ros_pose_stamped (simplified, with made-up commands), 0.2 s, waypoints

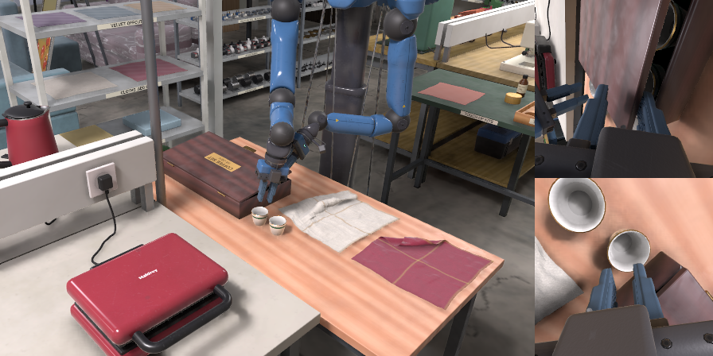R 624 -31 89, 14 -15 -98, 60 -77 21, 22. L 419 -63 104, 79 -29 -54, -51 19 -84, 35. Base. Camera 1909 535 927, -80 -35 -48, -42 91 3
right_pose: {position: {x: 0.6240, y: -0.0308, z: 0.0888}, orientation: {x: 0.940, y: 0.324, z: 0.043, w: 0.097}}
right_gripper: {position: 0.0217}
left_pose: {position: {x: 0.4189, y: -0.0629, z: 0.1038}, orientation: {x: -0.501, y: 0.721, z: -0.393, w: 0.274}}
left_gripper: {position: 0.0349}
base: {forward: 0.0000, left: 0.0000, turn_left: 0.000}

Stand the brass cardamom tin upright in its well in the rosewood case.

right_pose: {position: {x: 0.6105, y: -0.1203, z: 0.1189}, orientation: {x: 0.960, y: 0.261, z: 0.055, w: 0.081}}
right_gripper: {position: 0.0402}
left_pose: {position: {x: 0.4195, y: -0.0634, z: 0.1050}, orientation: {x: -0.502, y: 0.723, z: -0.390, w: 0.271}}
left_gripper: {position: 0.0344}
base: {forward: 0.0007, left: 0.0003, turn_left: 0.000}
